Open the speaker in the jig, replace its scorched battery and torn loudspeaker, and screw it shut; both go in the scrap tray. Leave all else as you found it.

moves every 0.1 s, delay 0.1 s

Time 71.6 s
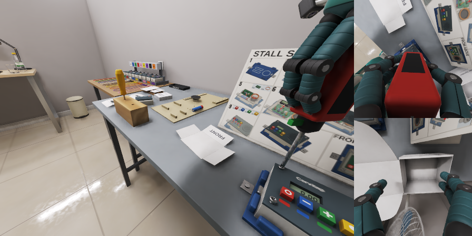C528 R623520254500600500570500571112t500435645i512564646m488564646e616453180 L550514289500600501600500508035t500526644i512474646m488473646e480453313 E535528

L499508501
hold
hold
hold
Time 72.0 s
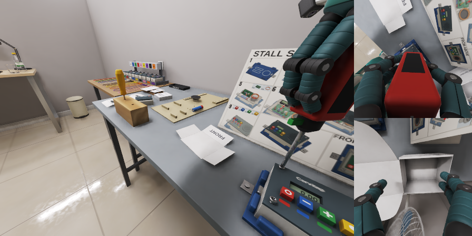C528 R623520254500600500570500571112t500435645i512564646m488564646e616453180 L549514289500600501600500508035t500526644i512474646m488473646e480453313 E535528

hold
hold
hold
hold
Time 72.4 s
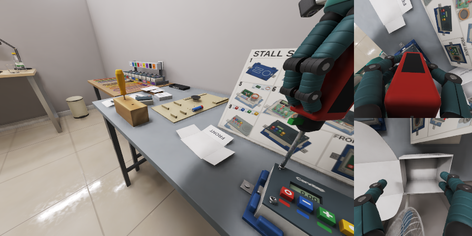C528 R623520254500600500570500571112t500435645i512564646m488564646e616453180 L550513289500600501600500508035t500526644i512474646m488473646e480452313 E535528

hold
L499509501
hold
hold
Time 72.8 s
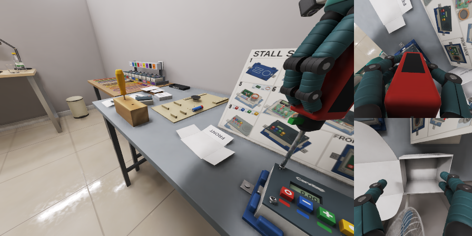C528 R623520254500600500570500571112t500435645i512564646m488564646e616453180 L549513289500600501600500508035t500526644i512474646m488473646e480452313 E535528

hold
hold
hold
hold
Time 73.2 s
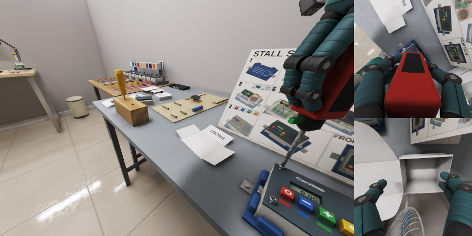C528 R623520254500600500570500571112t500435645i512564646m488564646e616453180 L549513289500600501600500508035t500526644i512474646m488473646e480452313 E535528

hold
hold
hold
hold
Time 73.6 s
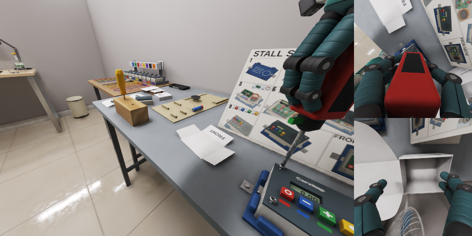C528 R623520254500600500570500571112t500435645i512564646m488564646e616453179 L549513289500600501600500508035t500526644i512474646m488473646e480452313 E535528

hold
hold
L500509500
hold
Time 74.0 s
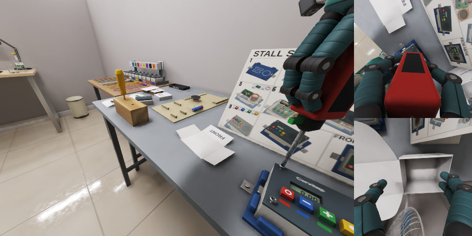C528 R623520254500600500570500571112t500435645i512564646m488564646e616453179 L549513289500600501600500508035t500526644i512474646m488473646e480452313 E535528

L499508501
hold
hold
hold
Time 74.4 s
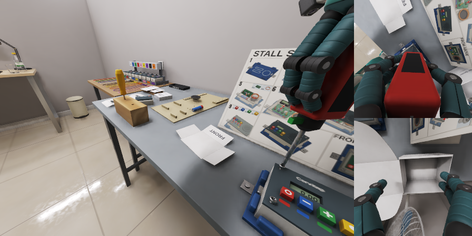C528 R623520254500600500570500571112t500435645i512564646m488564646e616453179 L549513289500600501600500508035t500526644i512474646m488474646e480452313 E535528

hold
hold
hold
hold
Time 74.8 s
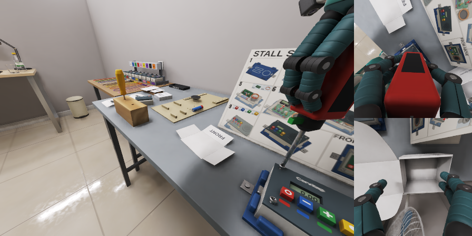C528 R623520254500600500570500571112t500435645i512564646m488564646e616453179 L549513289500600501600500508035t500526644i512474646m488474646e479452313 E535528

hold
hold
L500498500
L498487502
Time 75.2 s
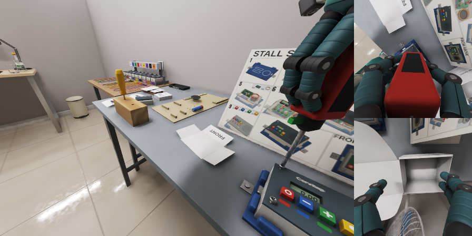C528 R623520254500600500570500571112t500435645i512564646m488564646e616453179 L549513289500600501600500508035t500526644i512474646m488474646e479452313 E535528

L490473509500498500500
L478466517500495500500
L463478527500493500500
L452493536499491500500
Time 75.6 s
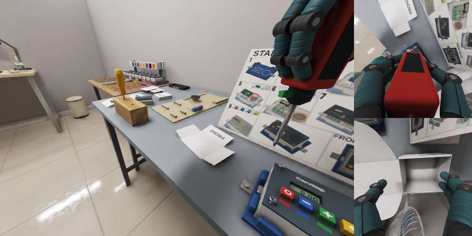C528 R623520254500600501570499571112t500435645i512564646m488564646e616452179 L543502294500600501599500513035t500526645i512474646m488474646e474447315 E535528

L448500540499490500500e443498516
L448500540500489501500
L448500540500489501500
L448501540500489501500
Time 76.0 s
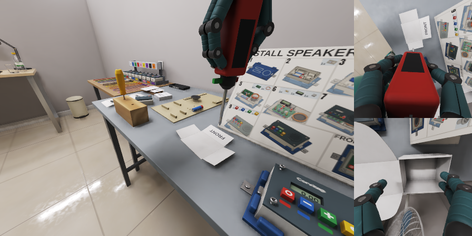C528 R623520254500600501570500571112t500435645i512564646m488564646e616452179 L521502310499600501596500528035t500526645i512474646m488474646e451446321 E535528

L448500540500490500500
L449500540500490500500
L448500540500489501500
L449500539500489501500e457498489
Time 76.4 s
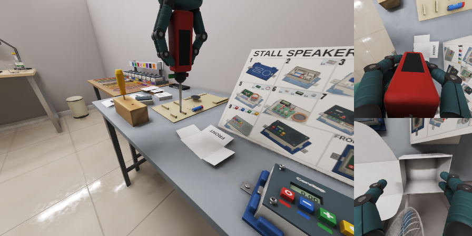C528 R623520254500600500570500571112t500435645i512564646m488564646e616452179 L498502328500600500590500543035t500526644i512474646m488474646e427447321 E535528

L448500540500490500500e460497487
L448500540500490500500
L448500540500490501500
L450499539500490501500
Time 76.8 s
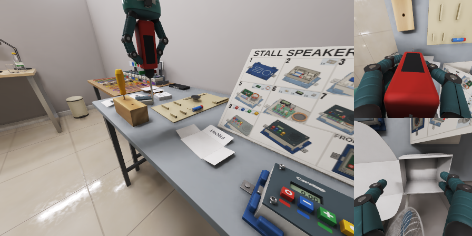C528 R623520254500600500570500571112t500435645i512564646m488564646e616452179 L476502345500600500583500556035t500526644i512474646m488474646e409447316 E535528

L452499537500490500500
L458500532500491500500
L471505522501494501500
L485510512501497501500
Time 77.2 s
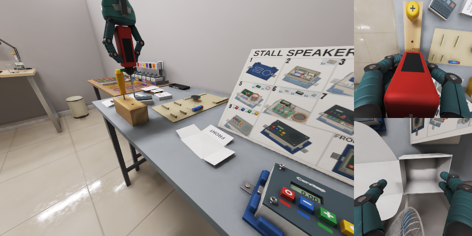C528 R623520254500600500570500571112t500435645i512564646m488564646e616452179 L456502359500600499574501567035t500526644i512474646m488474646e400448312 E535528

L495508505
hold
hold
hold
hold
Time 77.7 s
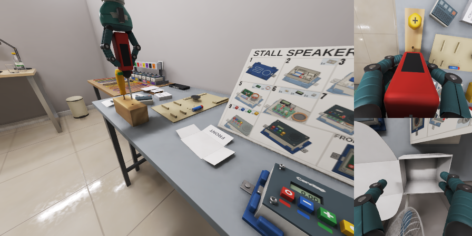C528 R623520254500600500570500571112t500435645i512564646m488564646e616452179 L454505361499600500573501568035t500526644i512474646m488474646e399448311 E535528

hold
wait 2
L501508499
L501518499501499500500
L500527499
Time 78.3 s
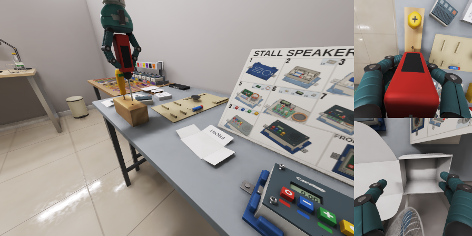C528 R623520254500600500570500571112t500435645i512564646m488564646e616452179 L454508361499600500573501568035t500526644i512474646m488474646e399449311 E535528

L500530500
L501528500e501506502
L501523500e502503502
L500517500
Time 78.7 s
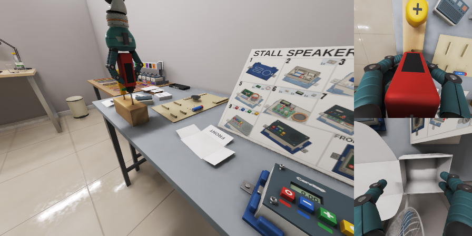C528 R623520254500600500570500571112t500435645i512564646m488564646e616453179 L454520361499600501573500569035t500526645i512474646m488473646e399452312 E535528

L500515500
L500508500
hold
hold
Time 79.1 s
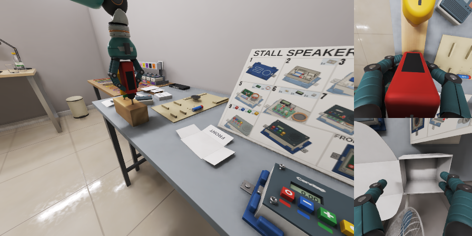C528 R623520254500600500570500571112t500435645i512564646m488564646e616452179 L454525361499600501573500569035t500526645i512474646m488473646e399453313 E535528

hold
hold
L500498501
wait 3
L500500500t500480493i500517495m500516495
L500501500t500500499i500501500m500501500
Lt500501500i500499500m500499500
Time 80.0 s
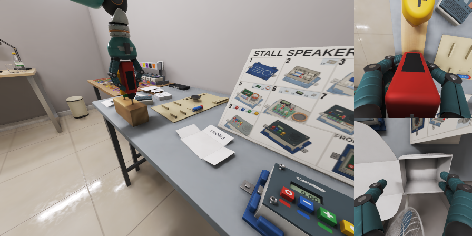C528 R623520254500600500570500571112t500435645i512564646m488564646e616452179 L454525361499600501573500569035t500526645i512473646m488473646e399453313 E535528

Lt500502500i500498500m500498500
L500500500t500502500i500497500m500497500
L500499500t500507500i500492500m500492500
L500491500t500516500i500485500m500485500
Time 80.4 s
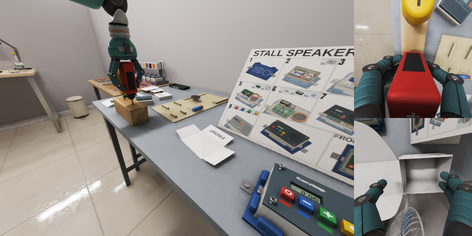C528 R623520254500600500570500571112t500435645i512564646m488564646e616452179 L454525361499600501573500569043t500530645i512470647m488470647e399453313 E535528

L500480500t500523501i500478500m500478500
L500465500t500526501i500474500m500474500
L500453499t500521500i500479500m500479500
L500445499t500513499i500487499
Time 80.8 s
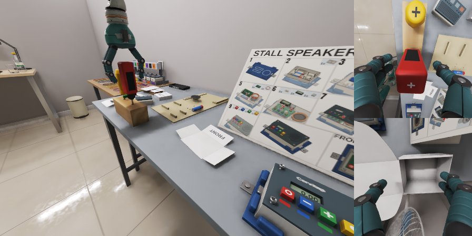C528 R623520254500600500570500571112t500435645i512564646m488564646e616452179 L454514361499600501573500569094t500556646i512445647m488445647e399451312 E535528

L503444496
L518459483
L534479468e510491503
L543493460t500501500e515493506
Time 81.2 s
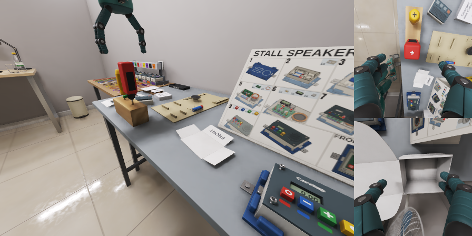C528 R623520254500600500570500571112t500435645i512564646m488564646e616452179 L459495356499600501573500569111t500564645i512436646m488437647e400446311 E535528

L546500458e517497508
L545507458e521499510
L545514458e525501512
L544516460e528502512
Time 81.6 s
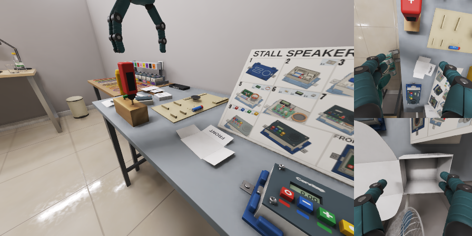C528 R623521254500600500570500571112t500435645i512564646m488564646e616453179 L478496339498600502573500569112t500565645i512436646m488437647e408444314 E535528

L544519460499500499500e532503512
L543520460499499499500
L543521460
L543521460
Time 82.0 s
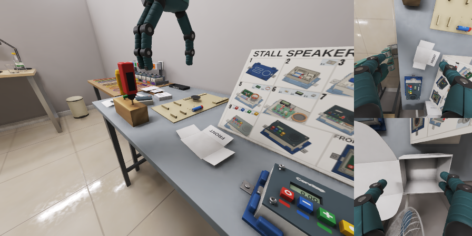C528 R623520254500600500570500571112t500435645i512564646m488564646e616453179 L497504321499600501572500569112t500565645i512436646m488437647e421445320 E535528

L543520460
L543519461499499499500
L543520460
L543520460e553508496
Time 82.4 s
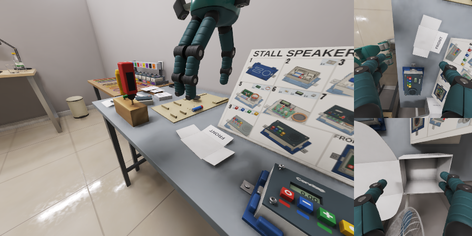C528 R623520254500600500570500571112t500435645i512564646m488564646e616453179 L516513304499600501571500570112t500565645i512436646m488437647e442449323 E535528

L543520460e554508492
L543519460499499499500e554510488
L543520460e553512484
L543520460
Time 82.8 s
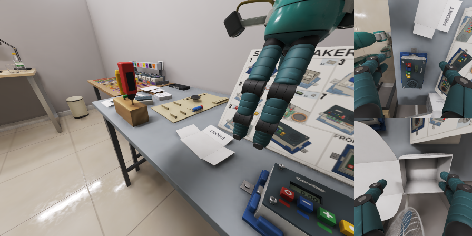C528 R623520254500600500570500571112t500435645i512564646m488564646e616453179 L534521287499600500571501571112t500565645i512436646m488437647e465453320 E535528

L542520461
L537524465
L530526473500499499500
L516524485
